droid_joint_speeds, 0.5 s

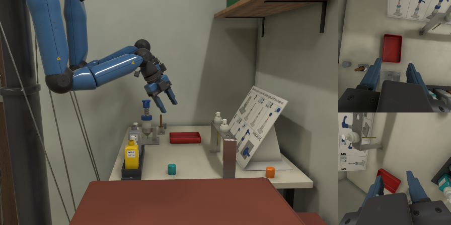R joints -29 -1 109 -6 -81 86, 482 -22 217, 45 13 -88, -74 -49 -45, 52. L joints -5 -8 124 0 -85 0, 480 181 259, 50 -5 -86, -9 -100 0, 56. Torso joints 829. Base. Camera 449 -1266 466, 3 98 -22, 100 -3 -1

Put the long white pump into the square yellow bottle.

[0.31, 0.49, -0.65, 0.15, 0.32, -1.87, 0.45, 0.00, 0.00, 0.00, 0.00, 0.00, 0.00, 0.40, 0.000, 0.000, 0.000, 0.000]
